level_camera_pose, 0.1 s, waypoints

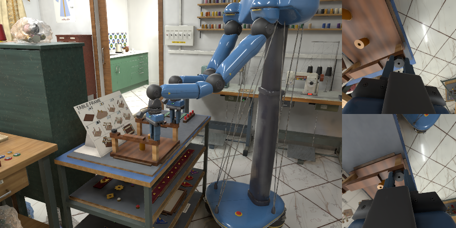R 24 496 1430, 0 100 0, 85 0 -53, 28. L -78 497 1191, 0 100 0, 54 0 -84, 28. Base. Camera 1436, 0 30 95, 100 0 0
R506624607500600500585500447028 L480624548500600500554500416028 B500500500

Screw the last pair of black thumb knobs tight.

R506624607500600500585500447038 L480625548500600501554501416038
